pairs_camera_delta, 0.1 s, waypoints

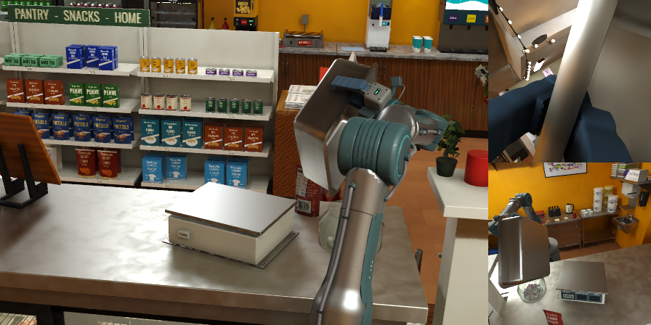R 216 -185 1530, -75 -46 48, 23 49 84, 2. Camera 812, 2 -94 -34

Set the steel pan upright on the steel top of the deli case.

position x=-120 y=-24 z=+28 rotation rx=-6.4 ry=+3.0 rz=-14.6 grip=-2
